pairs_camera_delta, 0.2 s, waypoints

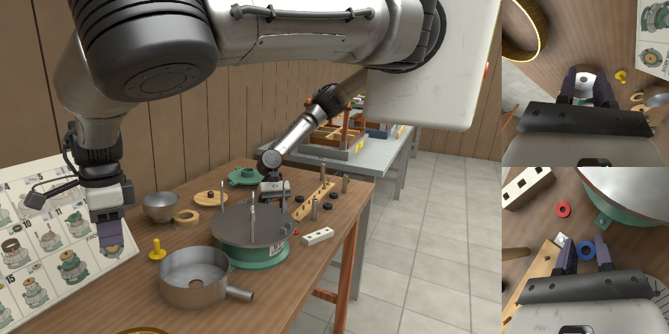R 82 149 1017, 13 93 -33, -98 7 -20, 31. L -254 120 598, -1 94 34, -44 -31 84, 30. Base. Camera 505, 1 -94 -34

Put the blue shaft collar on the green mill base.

R: position x=-1 y=-25 z=-9 rotation rx=+0.1 ry=-0.1 rz=+0.1 grip=-31 | L: position x=+0 y=+0 z=+0 | base forward=+0 left=+0 turn_left=+0.0
